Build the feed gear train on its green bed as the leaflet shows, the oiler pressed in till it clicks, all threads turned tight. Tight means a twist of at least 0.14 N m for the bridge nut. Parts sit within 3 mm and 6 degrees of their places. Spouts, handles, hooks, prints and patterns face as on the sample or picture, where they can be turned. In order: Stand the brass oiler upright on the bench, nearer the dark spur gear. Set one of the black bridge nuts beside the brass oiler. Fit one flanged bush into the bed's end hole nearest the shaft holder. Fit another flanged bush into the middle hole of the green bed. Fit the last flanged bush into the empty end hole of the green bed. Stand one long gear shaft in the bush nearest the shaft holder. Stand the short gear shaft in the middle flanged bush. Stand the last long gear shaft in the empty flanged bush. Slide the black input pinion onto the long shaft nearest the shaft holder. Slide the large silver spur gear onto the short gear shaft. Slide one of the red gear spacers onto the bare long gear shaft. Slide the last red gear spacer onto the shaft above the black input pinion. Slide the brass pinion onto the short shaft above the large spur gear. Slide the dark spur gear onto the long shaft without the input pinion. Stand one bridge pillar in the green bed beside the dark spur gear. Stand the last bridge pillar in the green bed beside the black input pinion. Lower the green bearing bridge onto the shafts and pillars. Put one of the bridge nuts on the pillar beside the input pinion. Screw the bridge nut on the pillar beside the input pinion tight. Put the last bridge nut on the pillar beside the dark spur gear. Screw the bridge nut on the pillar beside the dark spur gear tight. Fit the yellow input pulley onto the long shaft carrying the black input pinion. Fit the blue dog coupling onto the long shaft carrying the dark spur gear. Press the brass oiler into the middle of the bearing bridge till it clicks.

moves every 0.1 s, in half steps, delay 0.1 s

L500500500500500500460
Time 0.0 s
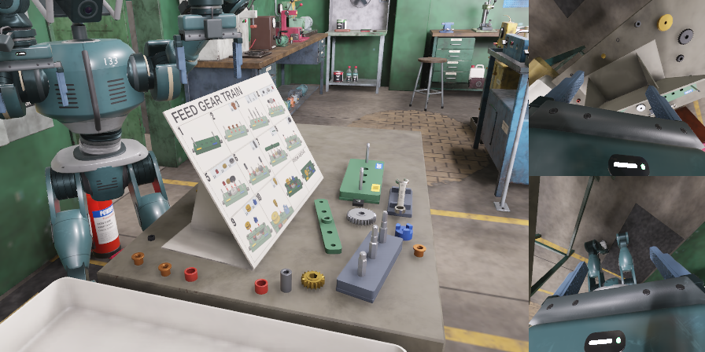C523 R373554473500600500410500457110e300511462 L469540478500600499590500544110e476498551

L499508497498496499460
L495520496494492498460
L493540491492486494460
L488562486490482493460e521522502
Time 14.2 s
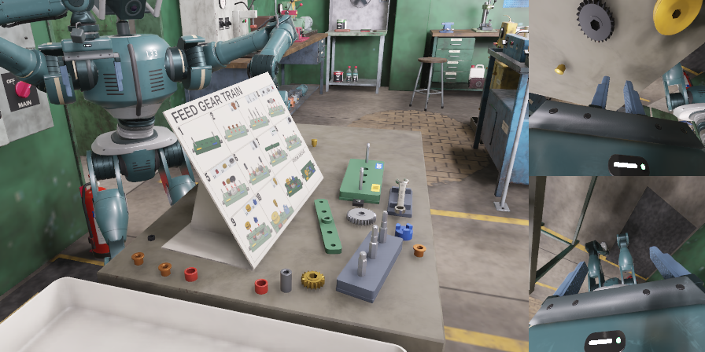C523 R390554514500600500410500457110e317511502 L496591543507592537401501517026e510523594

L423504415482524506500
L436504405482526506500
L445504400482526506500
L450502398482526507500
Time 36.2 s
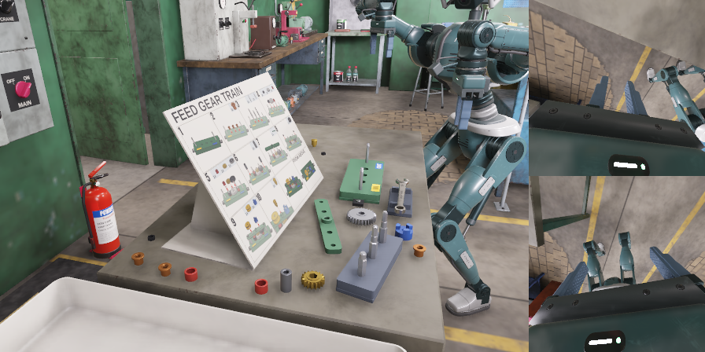C523 R611554670500600500476500597110e616510743 L618577502500600500521500598030e688533524

B495543474
B495542474
B495542474
B495542474
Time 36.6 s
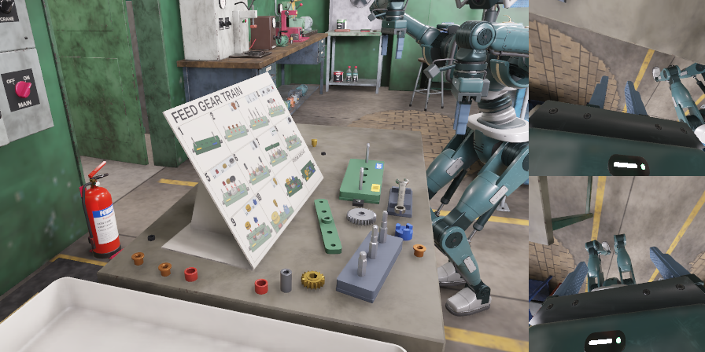C523 R617554661500600500482500598110e626510735 L613577493499600500528500596030e685533512

B496542474
B496542474
B495541475
B495541475
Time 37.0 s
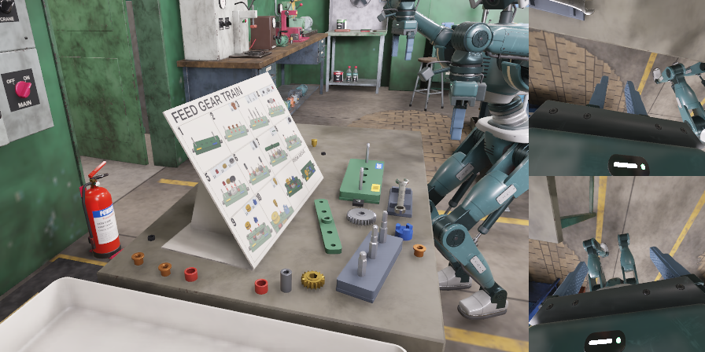C523 R624554649500600500491500600110e640510720 L606577482500600500536500593030e679533493

B495540476
B496540476
B496539476
B496539476
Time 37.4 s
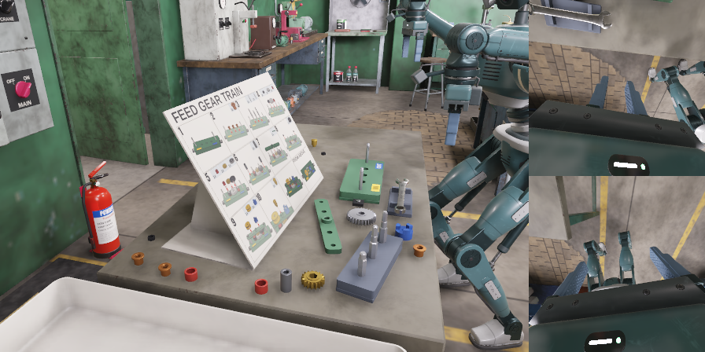C523 R630554639500600500498500600110e651510709 L599577473500600500542500591030e673533479

B495538477
B495537477
B496536478
B496536478
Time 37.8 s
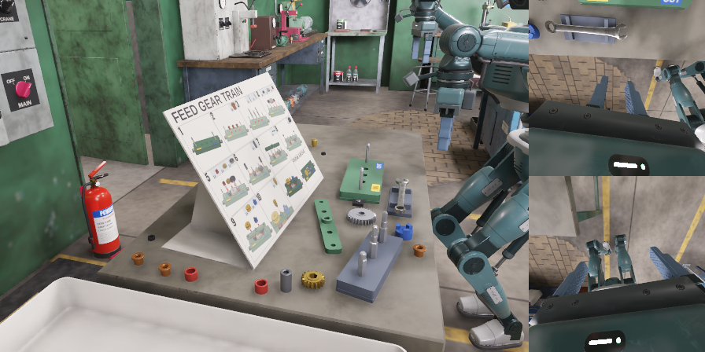C523 R634554628500600500505500600110e660510697 L593577465500600500549500587030e666533466

B496535479
B496534479
B496533480
B496532480
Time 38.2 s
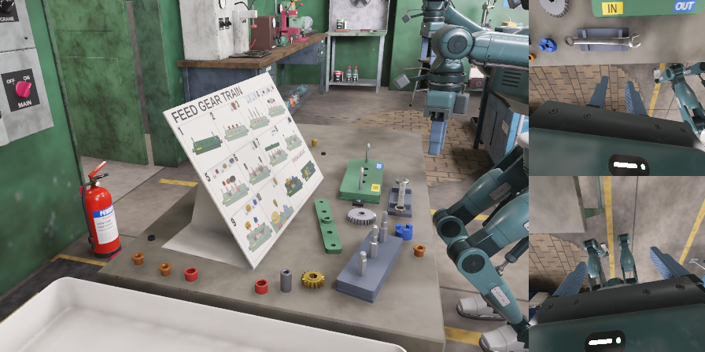C523 R638554619500600500511500599110e667510685 L586577458500600500554500584030e659533455

B496531481
B497530482
B497529483
B497528483
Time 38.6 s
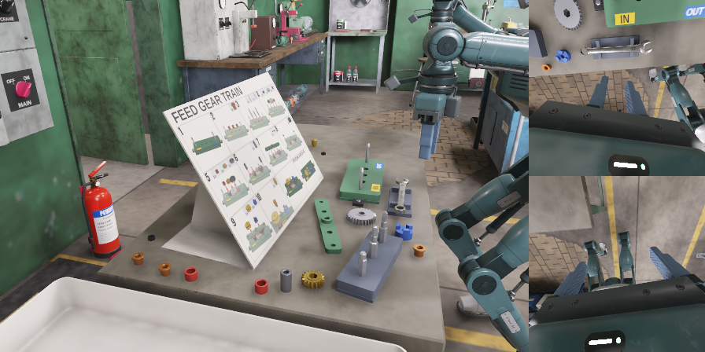C523 R640554610500600500517500599110e673510675 L579577452499600500558500581030e653533445

B496527483
B497526484
B497525485
B497523486
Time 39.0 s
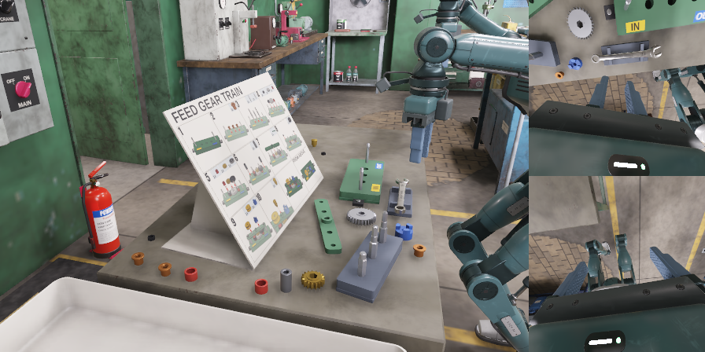C523 R642554602500600500521500598110e678510666 L574577448499600500562500578030e646533437

B497522487
B498521487
B498520488
B498518489
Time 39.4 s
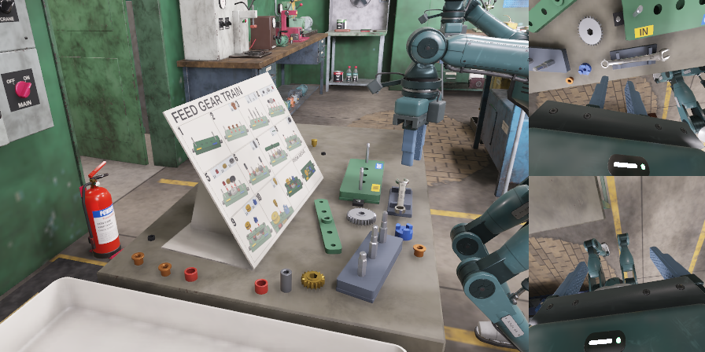C523 R643554596500600500525500597110e681510658 L568577444500600500565500576030e641533431

B498516490
B498515490
B498514491
B498513492
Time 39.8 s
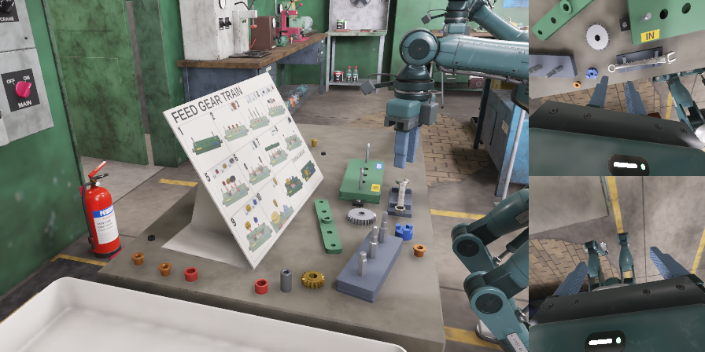C523 R643554591500600500528500596110e684510653 L565577442500600500568500574030e637533426

B498512493
B499510494
B499508495
B499507496
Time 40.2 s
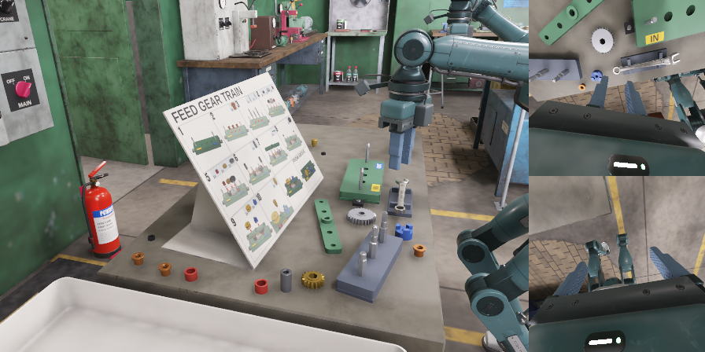C523 R644554588500600500530500595110e685510649 L562577440500600500569500572030e635533423

B499506497
B499504498
B500503498
hold
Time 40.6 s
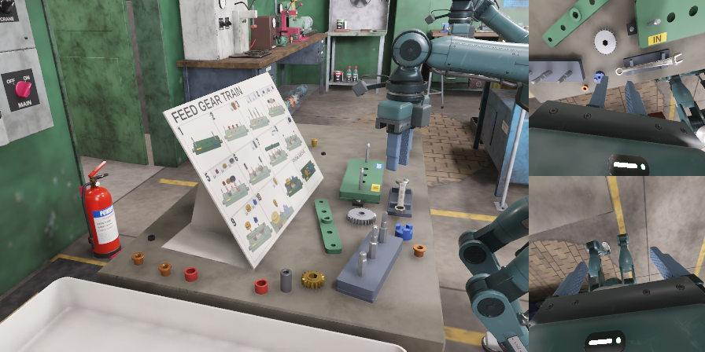C523 R644554586500600500531500595110e686510647 L561577439500600500570500572030e633533422

hold
hold
hold
L501506487500496500500
L504516471500490500500
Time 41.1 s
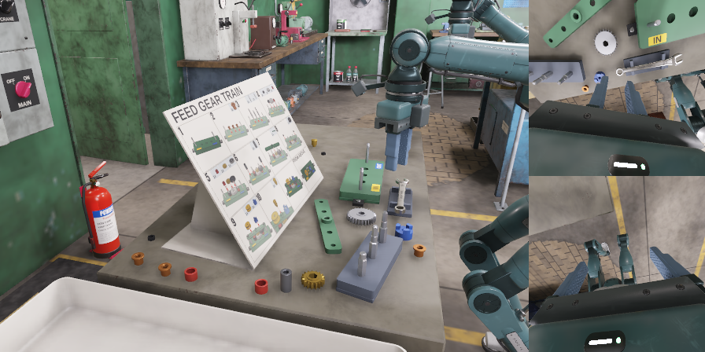C523 R644554586500600500531500595110e686510647 L561577439499600500570500572030e633533422

L506530444500484500500
L511540424500482500500
L512548410500480500500
L512552405500478500500
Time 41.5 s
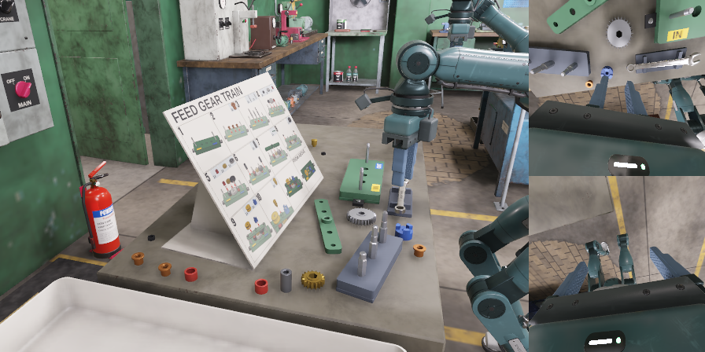C523 R644554586500600500531500595110e686510647 L562584426500600500561500579030e637537418

L511552413500478500500
L508548430500478500500
L504538454500480500500
L503528473500484500500
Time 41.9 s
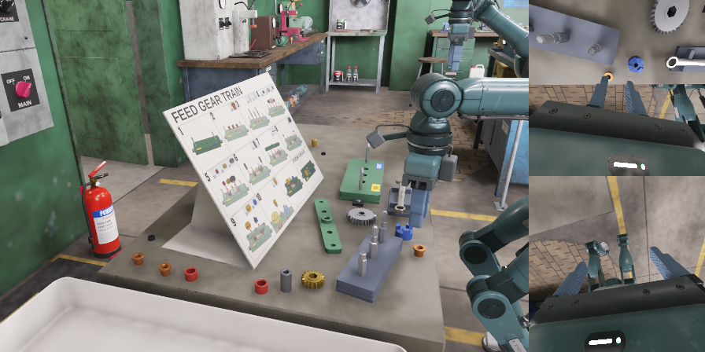C523 R644554586500600500531500595110e686510647 L564593411500600501549500587030e639541416

L500518489499490502500
L502514496498494499500
L500508500
L499506502
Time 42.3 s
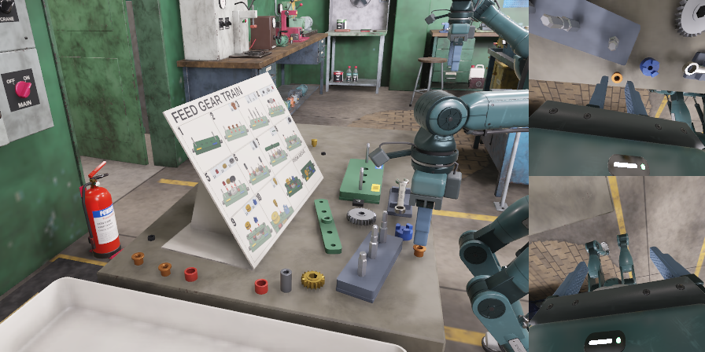C523 R644554586500600500531500595110e686510647 L565598407500600500541500591030e639542416

hold
hold
hold
L500508500
L500516500
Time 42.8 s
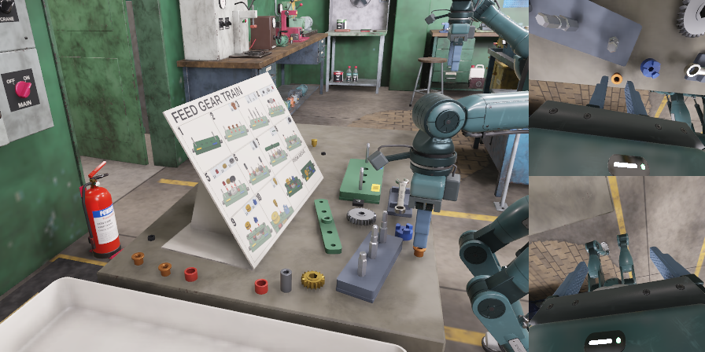C523 R644554586500600500531500595110e686510647 L564599407500600500541500591030e639542416

L500518500501500503500
L500516500
L500512500
hold
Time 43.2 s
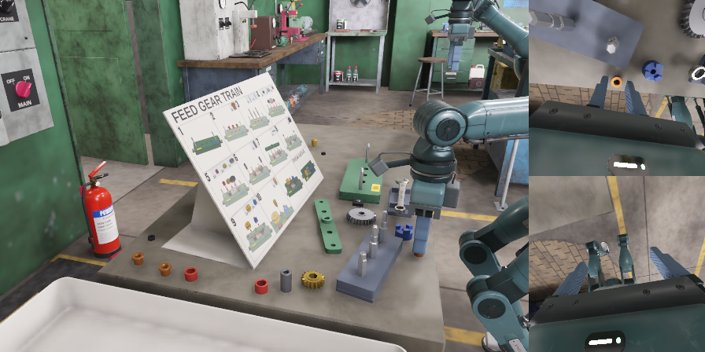C523 R644554586500600500531500595110e686510647 L565602407499600501541500591030e639543415

hold
hold
L500500500500500500469
hold
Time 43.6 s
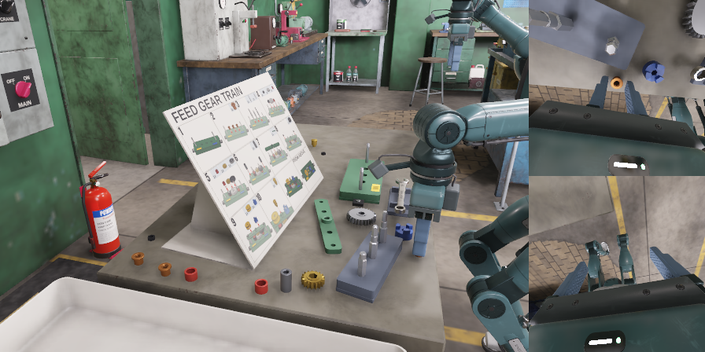C523 R644554586500600500531500595110e686510647 L564603407499600501541500591028e639543415

hold
hold
L500498500
L500488500500502500500
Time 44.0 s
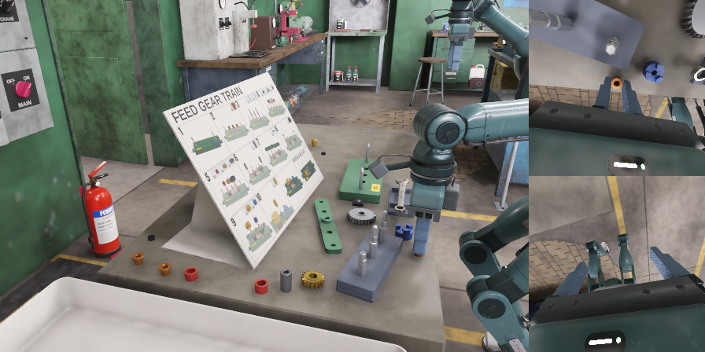C523 R644554586500600500531500595110e686510647 L564603407499600501541500591020e639543415

L499472502500504500500
L500450511500508500500
L502432525500514500500
L507432551499516497500e506478501
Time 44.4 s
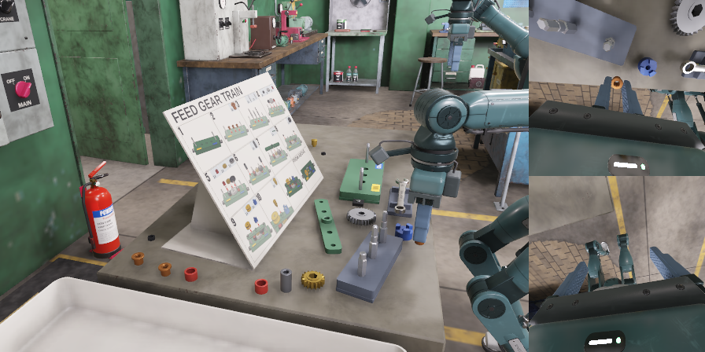C523 R644554586500600500531500595110e686510647 L564595409499600501545500589020e640542415

L510442574499518497500e506478501
L508464593500520500500
L509484602500522500500
L506494605501524498500
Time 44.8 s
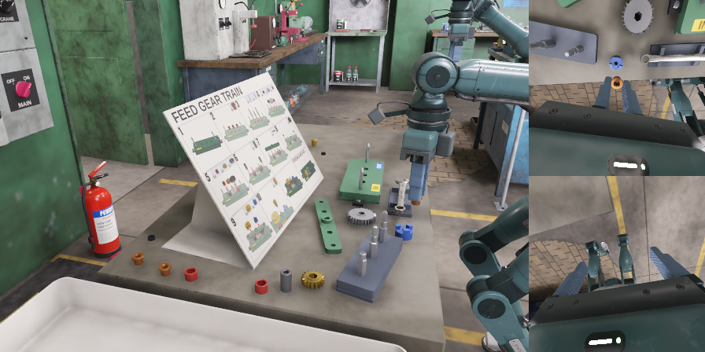C523 R644554586500600500531500595110e686510647 L567585428499600500559501581020e640538415

L499496606503524499500
L488498606503524499500
L478500604500524500500
L466498601500524500500e450474551
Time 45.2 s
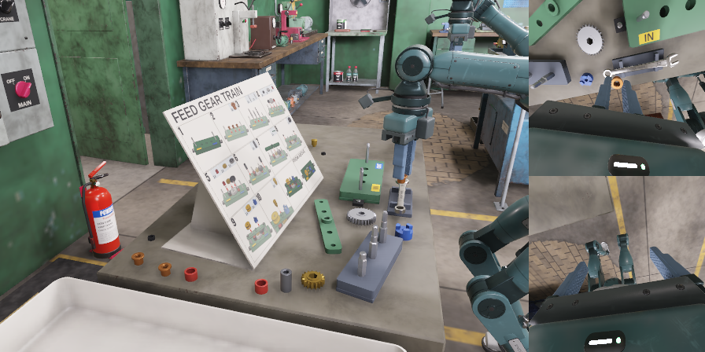C523 R644554586500600500531500595110e686510647 L565584450500600500572500569020e634535421

L460500598502524501500e446474560
L458510593502524501500
L460524585500522500500
L468534565500520500500
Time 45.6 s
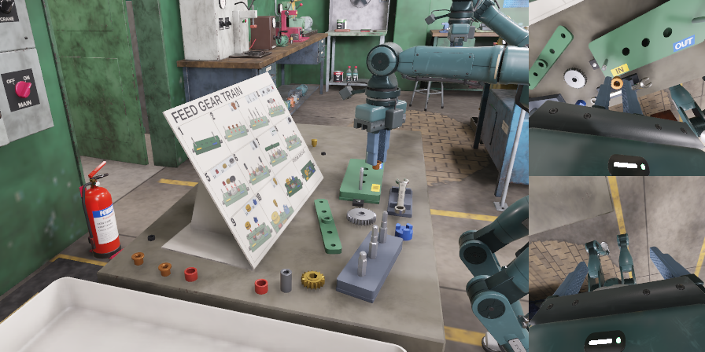C523 R644554586500600500531500595110e686511647 L556586470500600500583500556020e622532435

L480542542502518501500
L492538518502516501500
L497528507500514500500
L499518502500508500500
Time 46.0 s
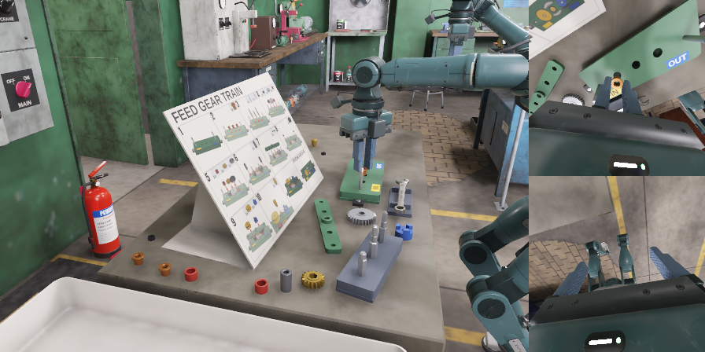C523 R644554586500600500531500595110e686511647 L554594476500600500589500545020e619534439

L498512499499504502500
L501508498
L501506498
hold
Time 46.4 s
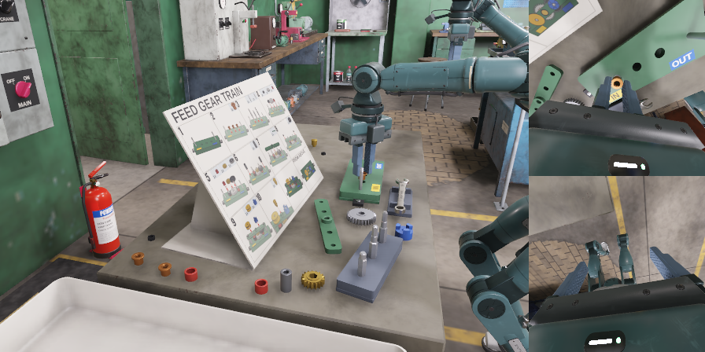C523 R644554586500600500531500595110e686511647 L553596476499600500590500544020e619535439

hold
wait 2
L503504499
L503508499
L501512498
